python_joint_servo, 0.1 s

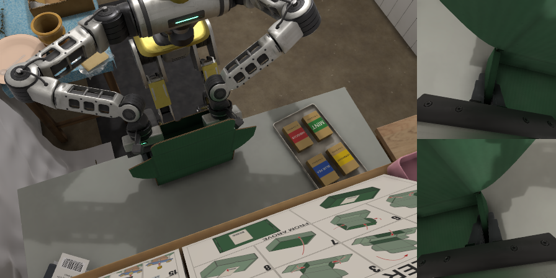R joints 104 64 -105 125 -114 71 68, 458 -246 846, 50 -1 -86, -3 -100 0, 9. L joints 115 8 -118 103 -99 62 97, 463 -6 826, 45 0 -89, -1 -100 0, 9. Torso joints 268. Base. Camera 859 -235 1821, -39 17 -90, 37 93 1
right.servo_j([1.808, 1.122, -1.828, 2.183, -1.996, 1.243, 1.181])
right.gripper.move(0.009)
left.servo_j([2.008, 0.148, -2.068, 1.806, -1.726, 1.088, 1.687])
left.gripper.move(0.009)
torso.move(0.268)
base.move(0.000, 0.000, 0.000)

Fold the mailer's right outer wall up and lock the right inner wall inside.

right.servo_j([1.804, 1.116, -1.832, 2.173, -1.997, 1.243, 1.175])
right.gripper.move(0.004)
left.servo_j([1.991, 0.138, -2.091, 1.822, -1.777, 1.063, 1.727])
left.gripper.move(0.000)
torso.move(0.267)
